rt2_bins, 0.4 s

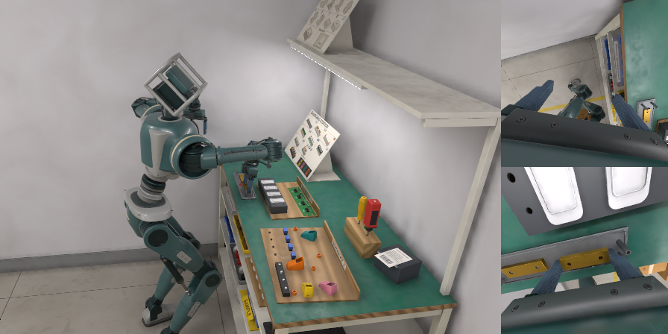R 395 -46 31, -15 4 -99, -31 -95 1, 84. L 299 398 183, 1 0 -100, 72 -70 1, 110. Base. Camera -517 -1651 997, 45 78 -42, 88 -48 5

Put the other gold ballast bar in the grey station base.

0 128 128 122 128 128 128 83 128 128 128 128 128 128 0 128 128 128
